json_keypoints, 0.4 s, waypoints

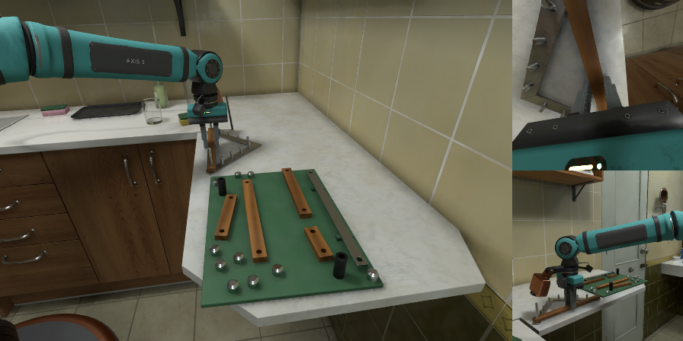R 703 163 932, 0 0 -100, -92 40 1, 23. Camera 424 -580 1270, 44 75 -49, 85 -52 -3
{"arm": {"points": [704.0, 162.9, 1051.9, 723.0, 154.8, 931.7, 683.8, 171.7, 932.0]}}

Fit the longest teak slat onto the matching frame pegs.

{"arm": {"points": [703.0, 163.1, 1051.9, 729.8, 151.6, 931.9, 677.0, 174.8, 931.8]}}
